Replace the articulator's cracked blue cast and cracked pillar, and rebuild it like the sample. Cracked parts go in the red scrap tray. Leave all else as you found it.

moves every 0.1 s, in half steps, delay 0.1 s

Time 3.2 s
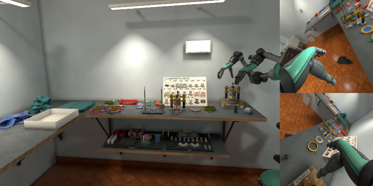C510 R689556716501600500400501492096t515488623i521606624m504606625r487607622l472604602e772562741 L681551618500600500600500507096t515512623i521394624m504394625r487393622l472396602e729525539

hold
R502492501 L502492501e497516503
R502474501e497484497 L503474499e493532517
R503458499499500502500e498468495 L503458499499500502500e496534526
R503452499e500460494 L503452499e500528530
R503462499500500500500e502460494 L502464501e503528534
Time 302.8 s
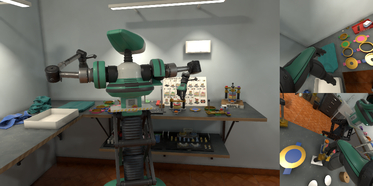C510 R595600712501600500445500416017t513530624i524563625m506561623r490540563l479539557e604527658 L385541703500600500515500401096t515512623i521394624m504394625r487393622l472396602e353526608

R505498498499610502500t505517494i499491497m500496498l500500498e516576420
R506498496501612503500t505518494m499495498r500500497l500500498
R505498493500612500500t505520494i498488497m499493498r500500497l500500498
R502498494500612500500t506519494l500501498e484588396
R500498494500612500500i498488496m500495498r500501497l500501498
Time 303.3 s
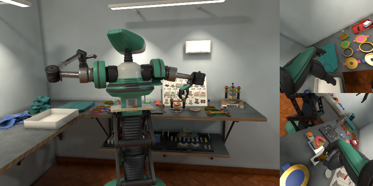C510 R596601712500600500400500495014t512532623i524563625m505559623r491540559l479539554e606546639 L385541703500600500515500401096t515512623i521394624m504394625r487393622l472396602e353526608

R499498493500612500500
R497498492500614500500e463552400
R498498495502614501500t508520494m500497499r499501499l500501499
R495498496502612501500
R493498495502612501500
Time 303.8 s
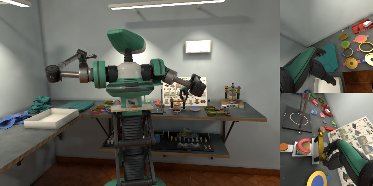C510 R597601711501600500440501580014t512532624i525563625m505558623r490541557l479541552e599560615 L386541702500600500515500401096t515512623i521394624m504394625r487393622l472396602e353526608

R493500497502612501500i497488496r500501499l500501499
R492500499501612503500
R489500500501612503500t509519494r500501499
R488500502500612500500
R490500504500612500500
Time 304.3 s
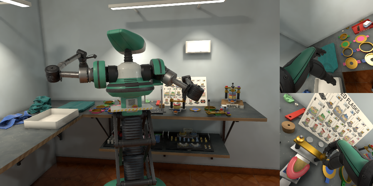C510 R596601711500600500531500595014t513533624i524564625m505559623r490543556l478542551e592565603 L385541702499600500515500401096t515512623i521394624m504394625r487393622l472396602e353526608

R493500506500612500500t508517494e521516569
R493500506502612501500e527508591
R495500507500610500500e528504605
R497500507500594500500e520506599
R499500508500578500500e521486585
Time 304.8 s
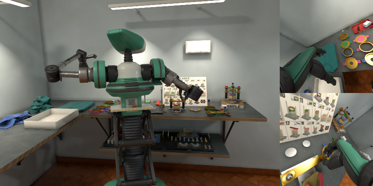C510 R595601711500600500595500530014t514532624i524564625m505559623r490543556l478542551e596569620 L385541702500600500515500401096t515512623i521394624m504394625r487393622l472396602e353526608

R500500506500568500500e545426575
R500500504500566500500t506518494i498485495e558376576
R503500503497566501500e546370577
R503498503497552501500e523410559
hold
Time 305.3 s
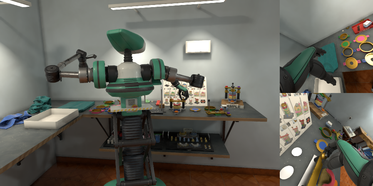C510 R595601712500600500596500472014t515532624i524564625m505558623r490543556l478542551e605551640 L385541702500600500515500401096t515512623i521394624m504394625r487393622l472396602e353526608

hold
hold
R503500499
Rm501499499
R502500501
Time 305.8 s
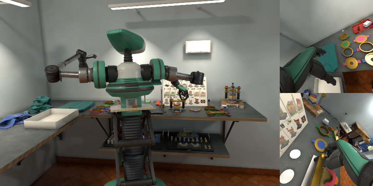C510 R595601711500600500594500467014t515532624i524564625m505557623r490543556l478542551e606546643 L385541702500600500515500401096t515512623i521394624m504394625r487393622l472396602e353526608

R502500501
Rt504515495i497489496m500499500
R504500502t502506499i499496499
R504500502500496500500t500499500i500501500m499500500e501496498
R501498503502474501500t500499500m500502500e500506478
R499496502502446501500t500499500i500502500m500503500
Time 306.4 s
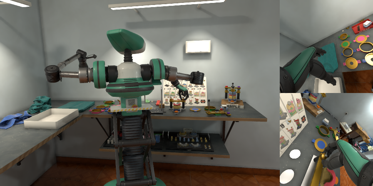C510 R595601711500600500595500467015t515530625i524565625m506557623r490543556l478542551e606546643 L385541702500600500515500401096t515512623i521394624m504394625r487393622l472396602e353526608

R498492499502416501500t500498500i500502500m501503500
R497486497501396498500t500495500i500504500m500506501r500500501l500500501
R498484495502386496500t500493500i500506500m501509501r500500503l500498504
R500486496502382496500i499505500m500511502r500499504l500499503e462528376
R502490496501380498500i499503499m500507501r500498507l500499504e462510387
